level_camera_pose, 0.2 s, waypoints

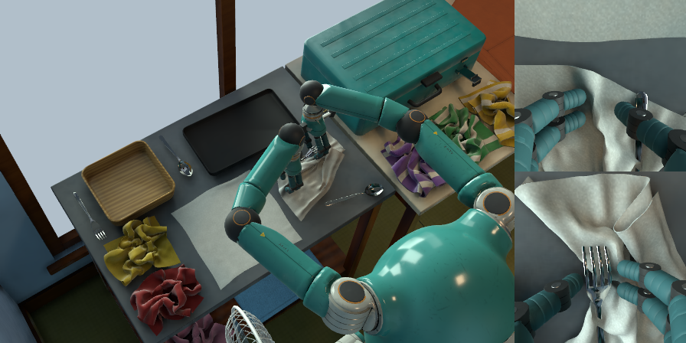R 216 1662 1106, 12 98 -17, 58 -21 -79, 31, tips 0 -25 145, 12 24 147, -12 23 147. L 127 1664 989, 1 100 -2, -52 2 85, 26, tips 0 22 146, 12 -21 146, -12 -21 146. Base. Camera 2466, 2 85 52, 100 -2 0
R554915526512598483558479421031t500500500i500500500m500500500 L532916497501600498448502585026t500500500i500500500m500500500 B500500500

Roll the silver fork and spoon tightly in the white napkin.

R554915527512598483558479421031 Lt500500501i500500501m500500501
